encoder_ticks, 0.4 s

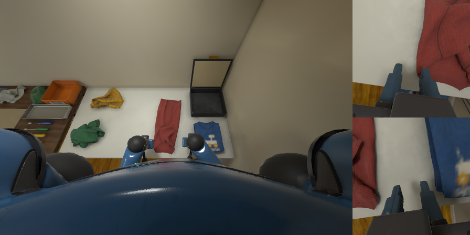R joints -42 -22 136 -10 -102 39, 287 -80 97, 26 0 -97, 0 -100 0, 30. L joints -18 -33 141 -5 -94 17, 278 169 92, 25 0 -97, -1 -100 0, 30. Torso joints 685. Base. Head 0 63. Camera 93 0 811, 46 0 -89, 0 -100 0
1570,1792,3595,1933,887,2490,30,1839,1676,3651,1994,977,2240,30,685,0,0,2048,2050,2764

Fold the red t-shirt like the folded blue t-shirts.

1566,1792,3591,1944,902,2437,33,1858,1669,3650,2018,994,2164,33,685,0,0,2048,2050,2764
